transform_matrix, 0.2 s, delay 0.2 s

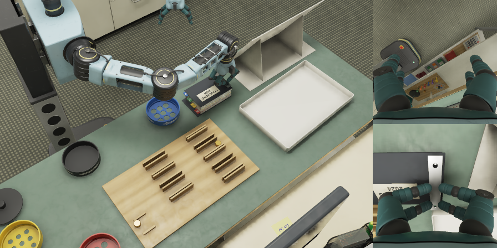R 576 -357 69, 0 0 -100, 99 13 0, 9, tips 19 -12 109, 19 14 109, -19 13 109, -19 -12 109. L 570 49 106, 0 1 -100, 88 -48 0, 112, tips 19 72 127, 19 -72 127, -19 -72 127, -19 73 127. Base. Camera -91 -1235 1297, 28 51 -81, 87 -49 0
right matrix: -0.132 0.991 -0.004 0.576 0.991 0.132 -0.004 -0.357 -0.003 -0.005 -1.000 0.069; gripper: 0.009; thumb: 0.019 -0.012 0.109; index: 0.019 0.014 0.109; middle: -0.019 0.013 0.109; ring: -0.019 -0.012 0.109
left matrix: 0.483 0.875 -0.001 0.570 0.875 -0.483 0.009 0.049 0.008 -0.005 -1.000 0.106; gripper: 0.112; thumb: 0.019 0.072 0.127; index: 0.019 -0.072 0.127; middle: -0.019 -0.072 0.127; ring: -0.019 0.073 0.127
base: 0.000 0.000 0.000

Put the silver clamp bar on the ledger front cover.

right matrix: -0.133 0.991 0.000 0.577 0.991 0.133 -0.005 -0.356 -0.005 -0.001 -1.000 0.056; gripper: 0.000; thumb: 0.019 -0.009 0.107; index: 0.019 0.009 0.106; middle: -0.019 0.009 0.106; ring: -0.019 -0.009 0.108
left matrix: 0.483 0.875 -0.001 0.570 0.875 -0.483 0.009 0.049 0.008 -0.005 -1.000 0.107; thumb: 0.019 0.073 0.127; index: 0.019 -0.073 0.127
